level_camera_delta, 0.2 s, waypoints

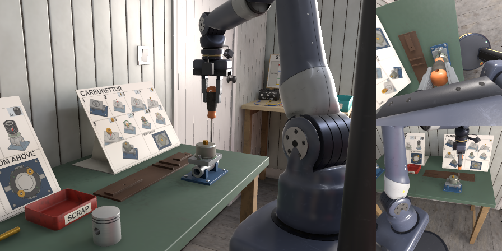R 75 139 1059, 1 100 3, 90 1 -44, 31. Base. Camera 382, 0 21 98, 100 0 0

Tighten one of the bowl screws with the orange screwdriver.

R502500500501441499490 B500500500
